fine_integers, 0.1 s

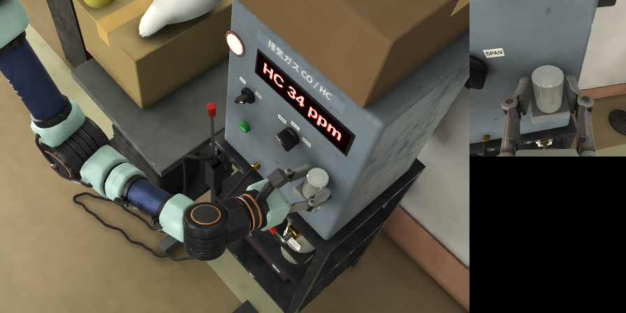R 315 -446 902, 96 -15 -24, -15 -99 0, 46. Base. Camera -128 -679 1794, 36 35 -86, 76 -65 5
31466,-44614,90200,23899,-1803,18757,4552,0,0,0

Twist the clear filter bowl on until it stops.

31382,-44822,90200,24882,238,19410,4553,0,-1,0
